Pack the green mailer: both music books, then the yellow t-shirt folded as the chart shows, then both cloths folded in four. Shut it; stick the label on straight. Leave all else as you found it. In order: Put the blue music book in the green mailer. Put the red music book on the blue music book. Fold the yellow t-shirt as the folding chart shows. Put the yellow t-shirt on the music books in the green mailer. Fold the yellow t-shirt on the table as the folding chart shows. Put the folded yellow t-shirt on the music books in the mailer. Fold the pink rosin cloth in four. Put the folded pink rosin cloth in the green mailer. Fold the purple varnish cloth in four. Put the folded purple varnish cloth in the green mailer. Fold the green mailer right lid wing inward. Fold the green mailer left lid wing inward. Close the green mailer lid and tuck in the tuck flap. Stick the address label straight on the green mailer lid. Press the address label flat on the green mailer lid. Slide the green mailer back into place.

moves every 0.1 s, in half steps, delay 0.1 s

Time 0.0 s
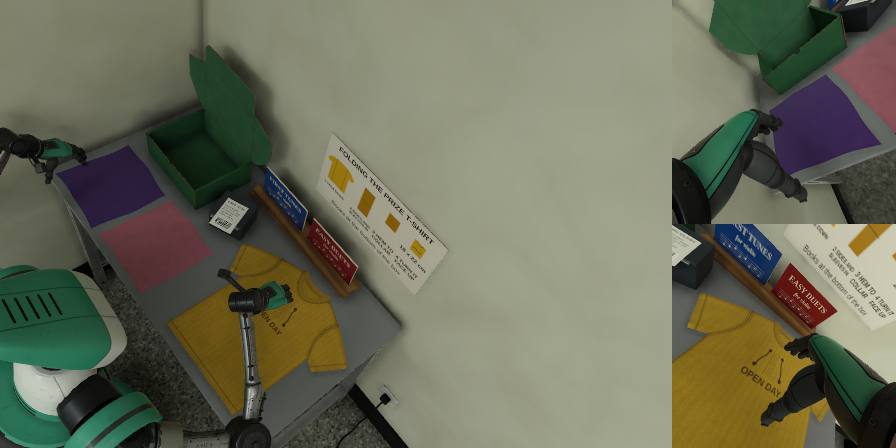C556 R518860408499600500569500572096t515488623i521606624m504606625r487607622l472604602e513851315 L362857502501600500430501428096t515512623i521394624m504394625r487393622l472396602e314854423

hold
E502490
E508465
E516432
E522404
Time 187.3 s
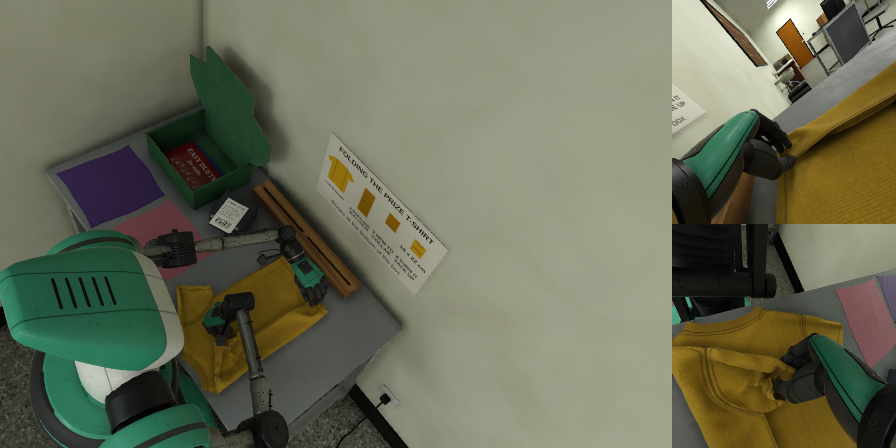C556 R491882392533594490410534528010t515534624i521559625m504560625r487560622l473562609e521830313 L554881424528589465444545569011t515466624i521440625m504440625r488440622l473438610e456830428

R497498501t500497500i500504500m500504500r500504500l500504500 L498500504t500503500i500496500m500496500r500496500l500496500
R497498501t500496500i500504500r500504500l500504500 L495500504t500504500r500497500l500496500
R497496501m500503500 L494496506i500497500m500497500r500497500
R497488501501502503500t500496500i500503500m500503500r500503500l500503500 L492492507502498501500t500503500i500497500m500497500r500497500l500497500
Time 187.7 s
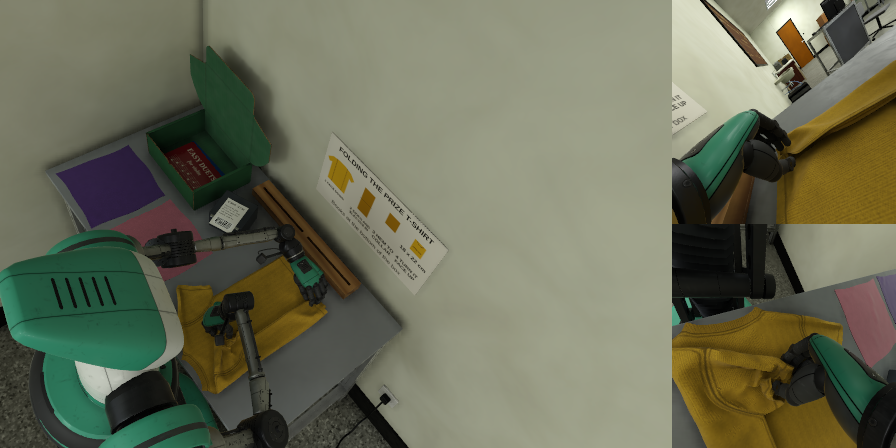C556 R490882392533594490410534528019t515530624i521564625m504564625r487564622l473567609e521830314 L554881425528589465444545569019t515470624i521436625m504436625r487436622l473434610e455830429

R497476501502506505500i500503500m500503500r500503500l500503500 L490484510504498502500t500503500i500497500m500497500r500497500l500497500
R497464501502510508500t500496500i500504500m500504500r500504500l500504500 L486476513504496505500t500504500i500496500m500496500r500496500l500496500
R500458500503512511500 L484468514506494506500
R506460497506514510500l500501500 L480468512506494506500
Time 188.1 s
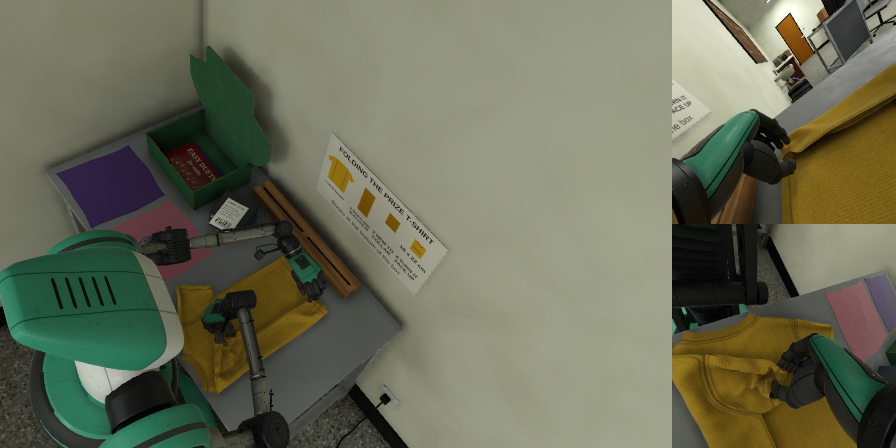C556 R490874392526596490410527535027t515526624i521568625m504568625r487569622l472571609e522830312 L550876428527591469440541569028t515474624i521432625m504432625r487431622l473429610e450831432

R515466492504518509500 L477472513508494506500
R527468487504522509500 L473474513507492508500e458500528
R536468483506526510500 L468474513507490508500
R544470476506528510500 L466472513507490508500
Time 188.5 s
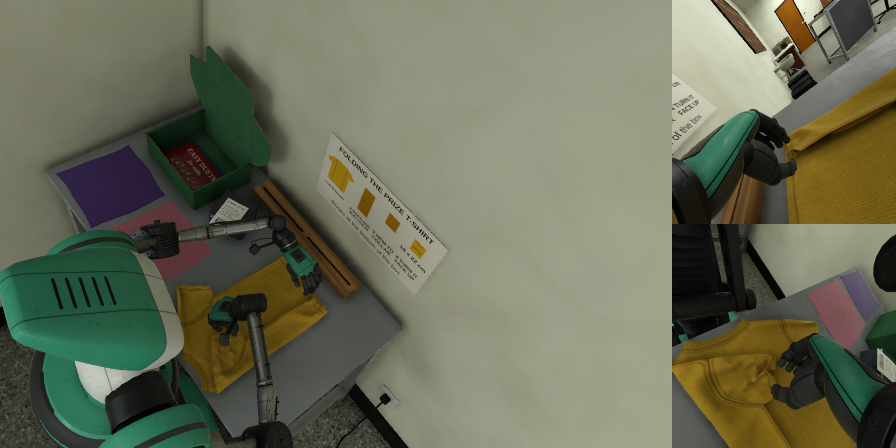C556 R496867389517598491416520550028t515526624i521568625m504568625r487569622l472571609e524830305 L544870431523594476434533567028t515475624i521432625m504432625r487431622l473429610e441832437

R550470474507530508500 L464472513509490509500
R555472473507530508500 L462474512509490509500
R554476474505528507500 L464478508507490508500t500501500i500499500m500499500r500499500l500499500
R550478474505524507500 L468480508507492508500
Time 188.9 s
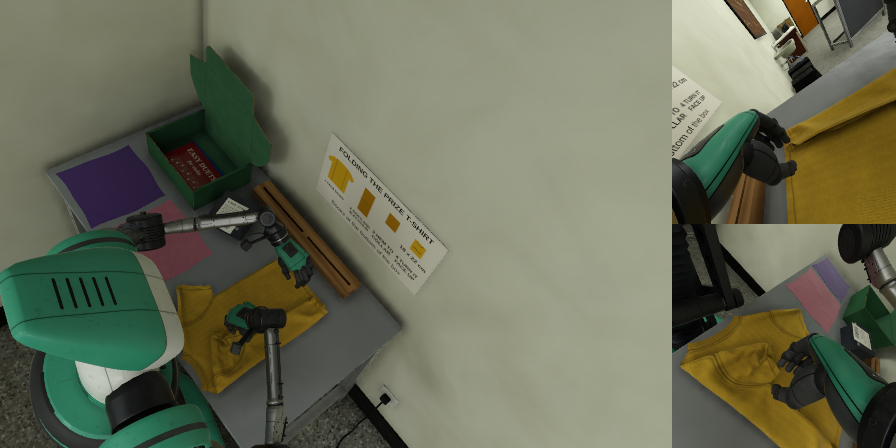C556 R505863385511599492426513566028t515526624i521568625m504568625r487569622l472571609e527829294 L537866433519597483428526564029t515475624i521431625m504431625r487431622l473429610e431831441

R543482478503522506500 L473482508506492506500
R533486484503518504500 L478486507504494505500
R522492489503512504500 L486490504503496504500
R510496494
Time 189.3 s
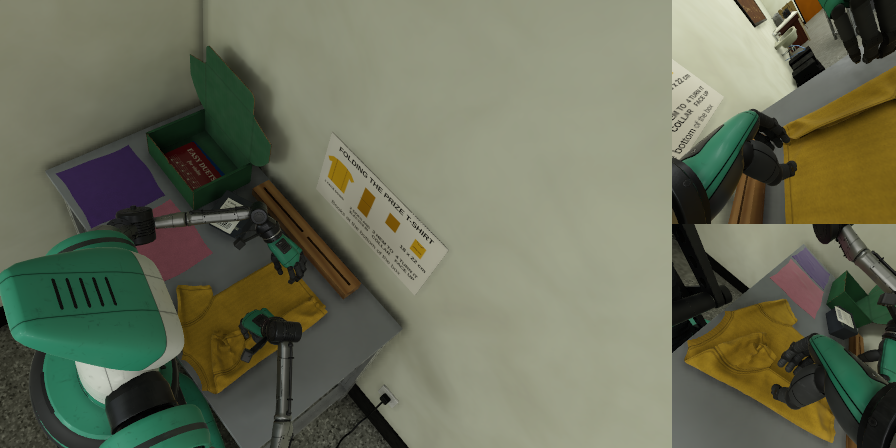C556 R513860381505600494435508575028t515526624i521568625m504568625r487569622l472571609e527829287 L533863435516598487424521561030t515475624i521431625m504431625r487430622l473428610e426829444

L497500501
hold
hold
B500500502
B499502510
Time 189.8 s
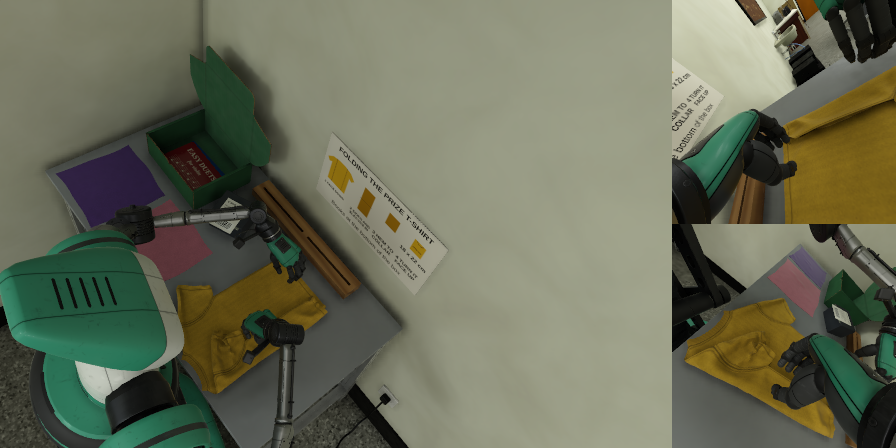C556 R513860381506600494435508575028t515526624i521568625m504568625r487569622l472571609e527828287 L532863435516598487424521561030t515475624i521431625m504431625r487430622l473428610e426829444

B497506523
B495509538
B494512551
R496498502 B492514562
